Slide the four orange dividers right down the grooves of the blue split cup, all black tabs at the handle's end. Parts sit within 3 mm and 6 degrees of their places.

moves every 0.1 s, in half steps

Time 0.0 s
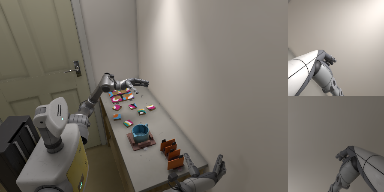C534 R552644363520507598598498480104t509490633i525612635m507613635r489613631e484703267 L493654507585512449448500414104t509510633i525388635m506387635r489387631e384716528

R498498499 L498498499
R496496498 L498496499
R496492498e500494500 L496492498e502492501
R497486496e500488500 L497484496e500486500
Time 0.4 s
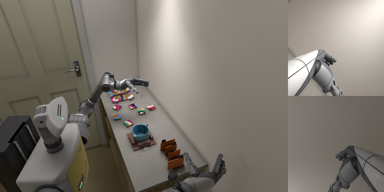C534 R552643363520508598598498480104t509490633i525612635m507613635r489613631e484702266 L493653507585512449448500414104t509510633i525388635m506387635r489387631e384716528

R499478497e499482502 L497478496e500478500
R499472497e499476502 L498472499e502474501
R498466499e500468500 L498466499e502468501
R496460498e500462500 L498458499e502460501
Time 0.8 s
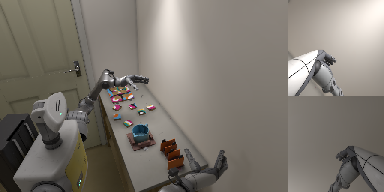C534 R552637363520507598598498480104t509490633i525612635m507613635r489613631e484696267 L493647507585512449448500414104t509510633i525388635m506387635r489387631e385710528

R496454498e502458501 L496452498e502454501
R496448498e504454502 L496448498e504450504
R499448497e504454502 L497448496e504450504
R499452497e502456501 L499452497e504454502
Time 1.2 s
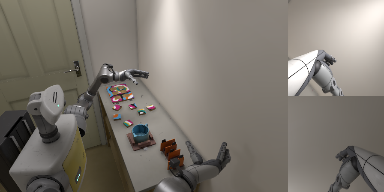C534 R552627363520508598598498480104t509490633i525612635m507613635r489613631e485687267 L493636507585512449448500414104t509510633i525388635m506387635r489387631e385700528

R496454498e500456500 L499454497e502456501
R496456498e500458500 L496454498e502458501
R496456498e500460500 L496456498e502458501
R499456497e502460501 L497456496e502458501
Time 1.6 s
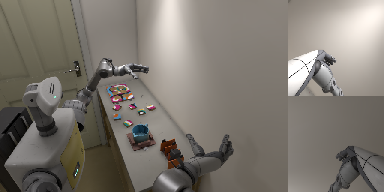C534 R552617363520508598598498480104t509490633i525612635m507613635r489613631e485677267 L493627507585512449448500414104t509510633i525388635m506387635r489387631e385691528

R499458497e499462502 L499458497e500458500
R496454498e502458501 L498452499e502454501
R496454498e500458500 L496454498e502456501
R496458498e500460500 L496458498e500458500
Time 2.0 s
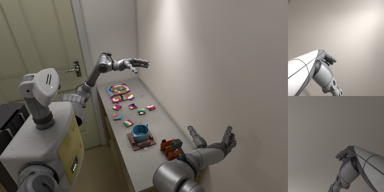C534 R552608363520508598598498480104t509490633i525612635m507613635r489613631e485668267 L493618507585512449448500414104t509510633i525388635m506387635r489387631e385681528

R497460496e500462500 L497460496e500460500
R499460497e500462500 L499458497e502460501
R499456497e502458501 L499454497e504456502
R496454498e501458503 L496454498e502456501
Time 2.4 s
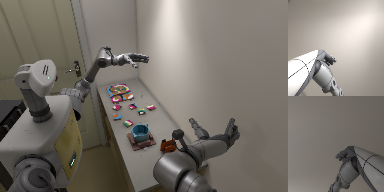C534 R552599363520508598598498480104t509490633i525612635m507613635r489613631e485659267 L493609507585512449448500414104t509510633i525388635m506387635r489387631e385672528

R496456498e499460502 L496456498e501458498
R496456498e500458500 L496454498e502456501
R496456498e502458501 L497454496e502456501
R497456496e501460503 L497458496e502458501
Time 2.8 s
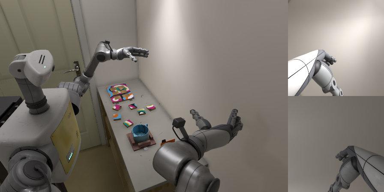C534 R552590363520508598598498480104t509490633i525612635m507613635r489613631e485650267 L493600507585512449448500414104t509510633i525388635m506387635r489387631e385663528

R497458496e499460502 L498458499e500460500
R498456499e500458500 L498454499e502456501
R498452499e502454501 L496452498e504454502
R497454496e502458501 L497454496e502456501
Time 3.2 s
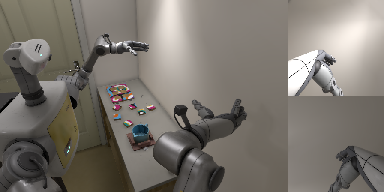C534 R552581363520508598598498480104t509490633i525612635m507613635r489613631e485641267 L493591507585512449448500414104t509510633i525388635m506387635r489387631e385654528

R497456496e500458500 L497454496e502456501
R496454498e502458501 L497454496e502456501
R496456498e501460503 L496456498e500458500
R496454498e501458503 L496454498e502456501
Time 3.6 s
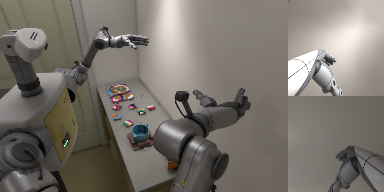C534 R552572363520508598598498480104t509490633i525612635m507613635r489613631e485632267 L493582507585512449448500414104t509510633i525388635m506387635r489387631e385645528

R497454496e500456500 L496454498e502456501
R497456496e500458500 L497456496e502456501
R497456496e502460501 L497456496e502456501
R496458498e501460503 L497456496e502458501
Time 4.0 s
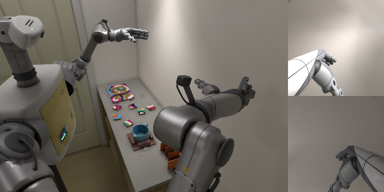C534 R552563363520508598598498480104t509490633i525612635m507613635r489613631e485623267 L493573507585512449448500414104t509510633i525388635m506387635r489387631e385636528

R496456498e502458501 L498454499e502456501
R496458498e500460500 L498456499e502458501
R497458496e500460500 L496458498e502460501
R497458496e501460503 L497458496e502460501
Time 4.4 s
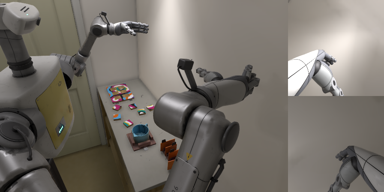C534 R552554363520508598598498480104t509490633i525612635m507613635r489613631e485614266 L493564507585512449448500414104t509510633i525388635m506387635r489387631e385627528

R497456496e501460503 L497458496e502458501
R496460498e499462502 L497460496e501460498
R496468498e497466501 L496466498e498466495
R496474498e497474501 L496472498e497472496
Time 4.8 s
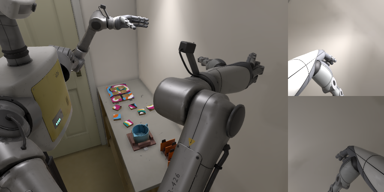C534 R552546363520508598598498480104t509490633i525612635m507613635r489613631e484605266 L493556507585512449448500414104t509510633i525388635m506387635r489387631e385619528

R497480496e499482502 L496480498e500480500
R497486496e502490501 L496486498e504488502
Re502494501 Le504494502
hold
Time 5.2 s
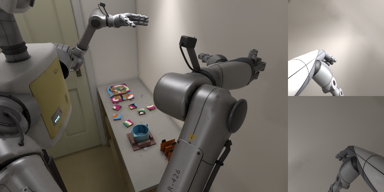C534 R552545363520508598598498480104t509490633i525612635m507613635r489613631e484603266 L493554507585512449448500414104t509510633i525388635m506387635r489387631e384616527

hold
hold
L503498490495502506500t500497501i500503501m500503500r500504500
L509502482487504516500t501493501i500507501m500507500r500507500
L516508472479506528500t502490500i500510500m500510500r500510500
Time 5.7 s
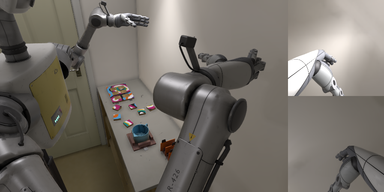C534 R552544363520508598598498480104t509490633i525612635m507613635r489613631e484603266 L494555506584514447447493415100t509507634i525391636m506390635r489390631e385613529

R499498497 L522512466473508536500t502489500i500510500m500511500r500510500
L526516462470508543500t501491499i500509499m500511500r500511500
L526522457467506548500t501491500i500509500m500511500r500511500
L527524455464502549500t502491500i500510500m500511500r500511500
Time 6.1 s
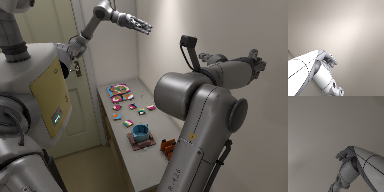C534 R552544363520508598598498480104t509490633i525612635m507613635r489613631e484603266 L499560498575525438450459423074t511494634i525404635m506404635r489404631e391595536

L527526455463500546500t502490500i500511500m500511500r500511500
L527530455461498546500t502489500i500511500m500511500r500511500
L526532457461496546500t502489500i500511500m500511500r500511500
L526534457461492543500t502490500i500511500m500511500r500511500
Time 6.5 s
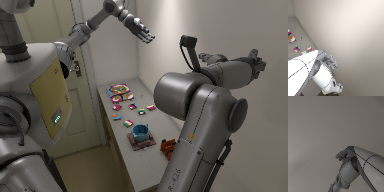C534 R552544363520508598598498480104t509490633i525612635m507613635r489613631e484603266 L505567489566530431472425440048t513482634i525417636m506418635r489418631e398578539

L526538457457490541500t501491500i500511500m500511500r500511500e525422499
L524540456454486538500t501491501i500511500m500511500r500511500
L522544457455484536500t501491501i500506500m500505500r500505500
L519546458454482533500t501492500i500506500m500505500r500505500
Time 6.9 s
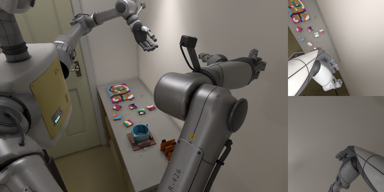C534 R552544363520508598598498480104t509490633i525612635m507613635r489613631e484603266 L511576480565526429501406467024t515471635i525430636m506431635r489430631e403564538

L515550461453478530500t500496498i500504499m500503499
L509552464453474528500t501488496i499510497m500507498
L504554466453472526500t500499500i500501500m500501500
L501556467454472524500t500495500i500503500m500501500
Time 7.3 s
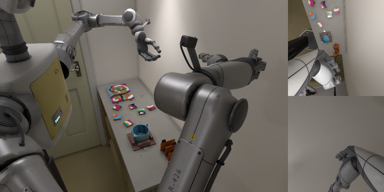C534 R552544363520508598598498480104t509490633i525612635m507613635r489613631e484603266 L515587472573517434526403503008t517461632i524438634m506436634r489433631e406560538

L501558467453470523500t500490497i499505499m500502499
L498560468454468524500t500502501i500498501m500499501
L497562470454468524500
L500564469457468523500
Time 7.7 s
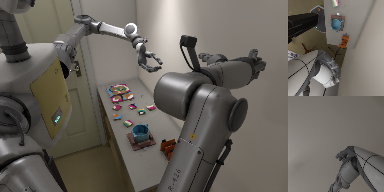C534 R552544363520508598598498480104t509490633i525612635m507613635r489613631e484603266 L517600467585512448537417542010t517461633i524436635m506435635r489433631e406566539

L505566467456466525500m500499500
L511568465456466525500
L513572462458466526500
L519578458459466529500
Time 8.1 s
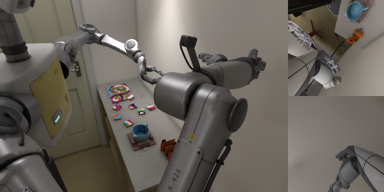C534 R552544363520508598598498480104t509490633i525612635m507613635r489613631e484603266 L520615461593516467536443574015t516465634i524434636m506434635r489433631e410579539

L523582454461466529500
L525586450462468530500
L528588449463468533500
L529592447464466536500
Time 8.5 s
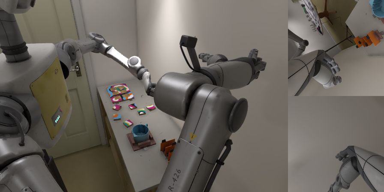C534 R552544363520508598598498480104t509490633i525612635m507613635r489613631e484603266 L526635453594531484524474593015t516465634i525434636m506434635r489433631e421592536

L530592448468466538500
L530592450470466538500
L531590451472468542500
L532590449476468544500
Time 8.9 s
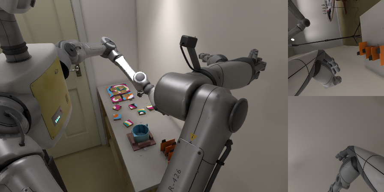C534 R552544363520508598598498480104t509490633i525612635m507613635r489613631e484603266 L532656444583555497503501600015t516465634i525434636m506434635r489433631e439597531

L532588449479468546500
L530588445483468547500
L527584446487470547500
L523580454493474541500
